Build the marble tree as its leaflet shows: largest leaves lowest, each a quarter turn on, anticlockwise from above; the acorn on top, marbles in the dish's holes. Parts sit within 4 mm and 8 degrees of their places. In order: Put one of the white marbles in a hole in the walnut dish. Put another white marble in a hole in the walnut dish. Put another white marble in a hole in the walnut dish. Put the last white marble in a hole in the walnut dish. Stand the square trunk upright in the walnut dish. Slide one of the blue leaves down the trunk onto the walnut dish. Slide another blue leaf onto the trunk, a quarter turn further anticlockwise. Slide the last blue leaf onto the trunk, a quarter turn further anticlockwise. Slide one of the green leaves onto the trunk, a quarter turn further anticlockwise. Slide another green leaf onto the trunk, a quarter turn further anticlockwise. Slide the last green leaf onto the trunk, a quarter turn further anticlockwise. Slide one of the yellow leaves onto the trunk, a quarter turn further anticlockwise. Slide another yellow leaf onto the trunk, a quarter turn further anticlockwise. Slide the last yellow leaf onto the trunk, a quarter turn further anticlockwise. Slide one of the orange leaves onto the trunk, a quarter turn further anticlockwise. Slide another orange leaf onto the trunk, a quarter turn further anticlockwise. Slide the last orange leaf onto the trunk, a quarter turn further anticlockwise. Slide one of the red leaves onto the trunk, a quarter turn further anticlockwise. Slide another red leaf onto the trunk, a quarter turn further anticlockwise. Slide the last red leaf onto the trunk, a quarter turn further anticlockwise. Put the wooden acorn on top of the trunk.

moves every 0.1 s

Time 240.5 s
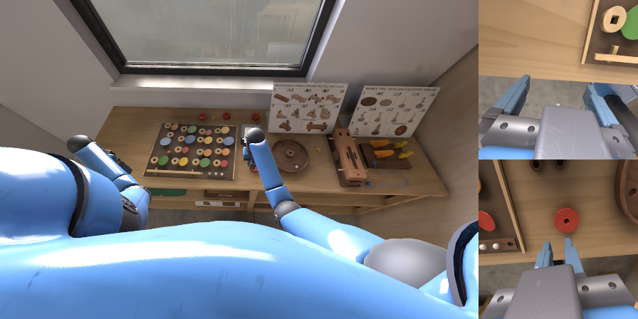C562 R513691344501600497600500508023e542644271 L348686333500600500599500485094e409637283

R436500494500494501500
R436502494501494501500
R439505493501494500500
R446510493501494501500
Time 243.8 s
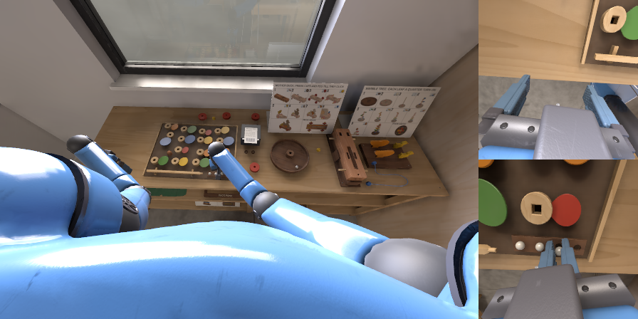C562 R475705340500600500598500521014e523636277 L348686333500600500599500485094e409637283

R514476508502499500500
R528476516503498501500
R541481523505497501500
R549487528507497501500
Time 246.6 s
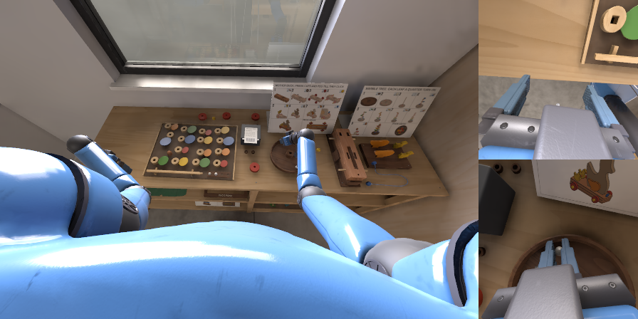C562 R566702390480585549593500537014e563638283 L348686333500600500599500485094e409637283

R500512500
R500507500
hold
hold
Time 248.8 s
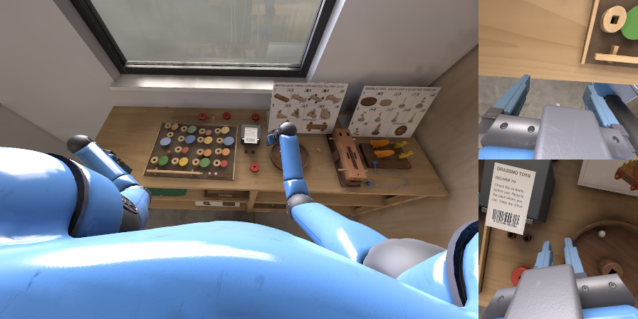C562 R540690377487593536594500534023e552642276 L348686333500600500599500485094e409637283

R441498471489502497500
R441499471490503497500
R441500471490503497500
R441500471490502497500
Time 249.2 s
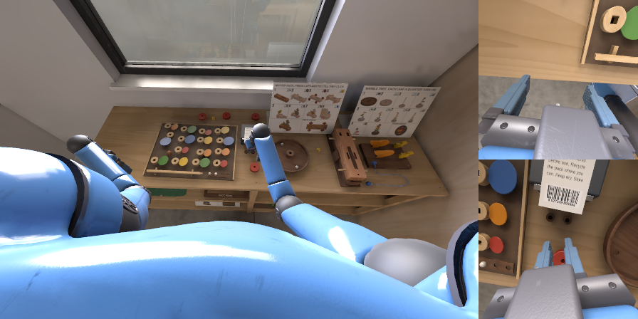C562 R514689364493597521596500530023e541642276 L348686333500600500599500485094e409637283

R441501471491503498500
R441501471491503498500
R441503472491503498500
R442505472492503498500
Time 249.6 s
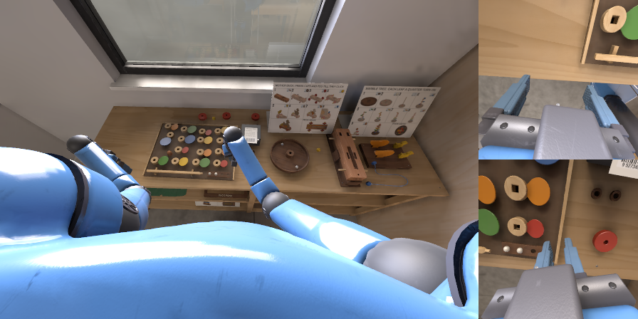C562 R488690352498600508597500525023e529638278 L348686333500600500599500485094e409637283

R446509473494503499500
R454514476495503500500
R467517482496502500500
R481516490498501500500
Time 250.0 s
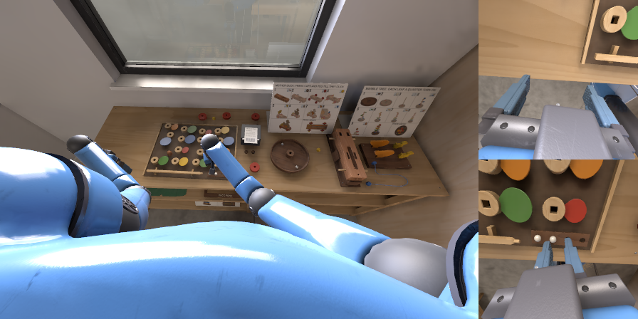C562 R468696341500600500598500521023e518632280 L348686333500600500599500485094e409637283

R492511496
hold
hold
R501500500
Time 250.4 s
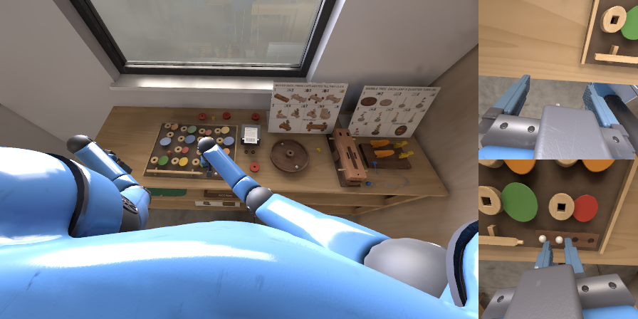C562 R465699340500600500598500521023e517631280 L348686333500600500599500485094e409637283

hold
R500502500
R500507500
R500513500
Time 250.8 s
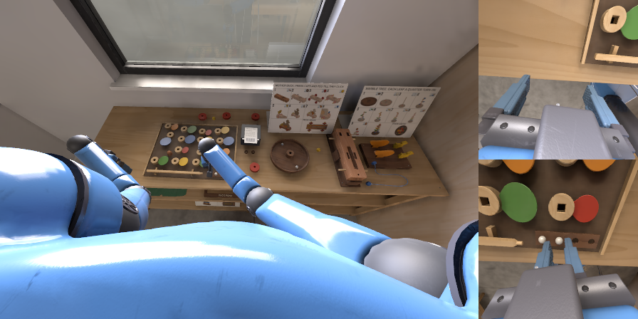C562 R466700340500600500598500521023e517631280 L348686333500600500599500485094e409637283

R500519500
R500520500
R501515500
R501509500
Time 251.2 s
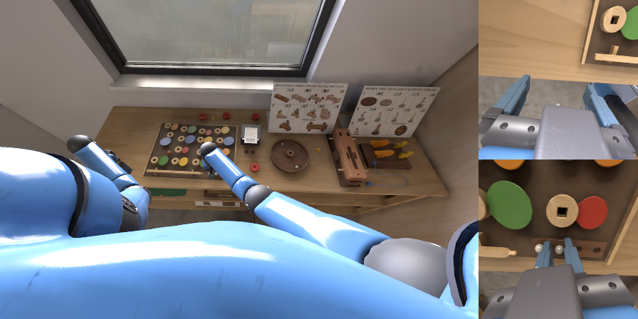C562 R466708340500600500598500521023e516630281 L348686333500600500599500485094e409637283

hold
hold
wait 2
R500500499500500500477
hold
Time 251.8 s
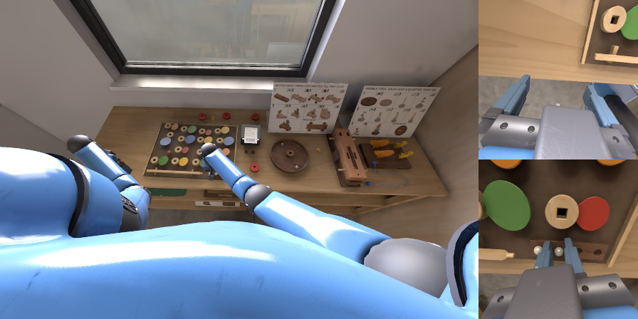C562 R466709340500600500598500521023e516630281 L348686333500600500599500485094e409637283

hold
hold
hold
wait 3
R500496500
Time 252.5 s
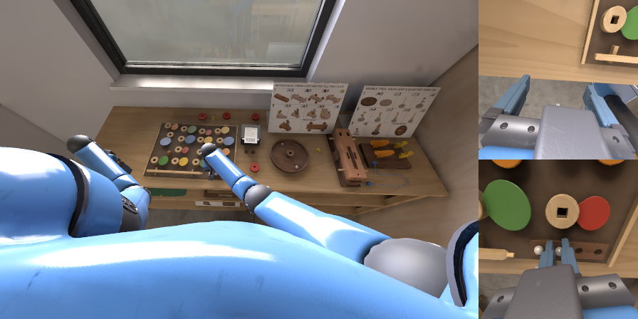C562 R466709340500600500598500521014e516630281 L348686333500600500599500485094e409637283

R500490501
R502484501500501500500
R505480502501502500500
R514478506502504500500
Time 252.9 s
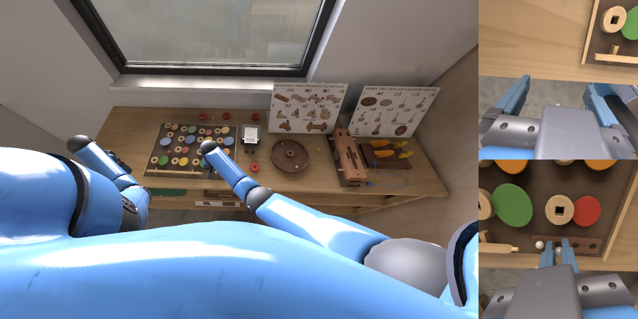C562 R467703341500600501598500519014e518632280 L348686333500600500599500485094e409637283

R528478512503508500500
R542482516504511501500
R553487519506514501500
R559491520508516500500
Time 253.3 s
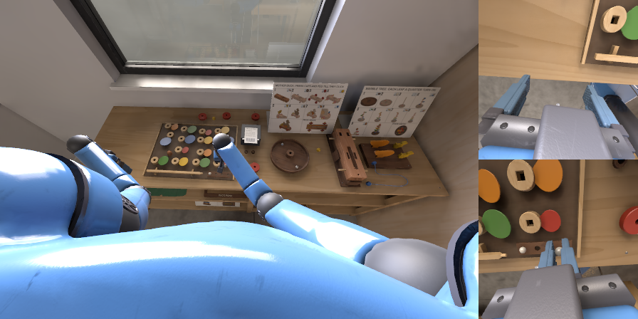C562 R483695347499600507600501503014e528638276 L348686333500600500599500485094e409637283

R560494520508516499500
R560496520508516498500
R560496520509516498500
R561497519510516497500
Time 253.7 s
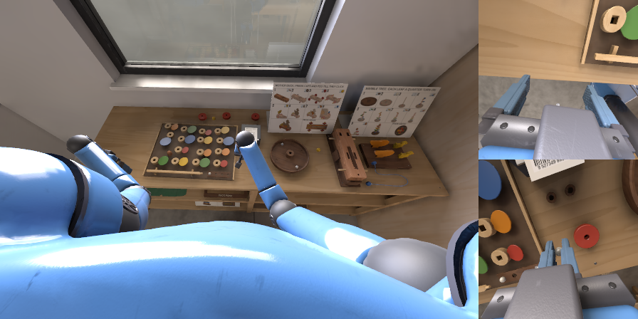C562 R510692356503598520598501479014e539643271 L348686333500600500599500485094e409637283

R561497518510516496500
R562497518509515496500
R562497517509515496500
R562497516509516495500
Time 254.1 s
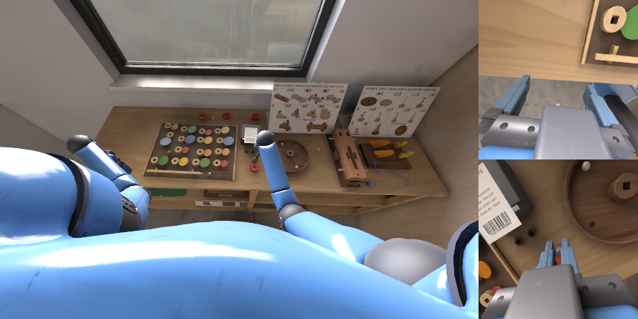C562 R537691364514594531590501457014e546646268 L348686333500600500599500485094e409637283

R563497516509516494500
R563497516509515494500
R563498515509515493500
R563500514509515492500
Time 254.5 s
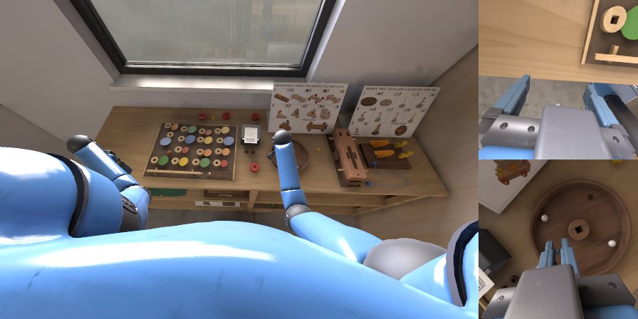C562 R565690371530588538578500437014e552646269 L348686333500600500599500485094e409637283

R563502514508515492500
R558506512507514492500
R549511510506512493500
R536514507505508495500
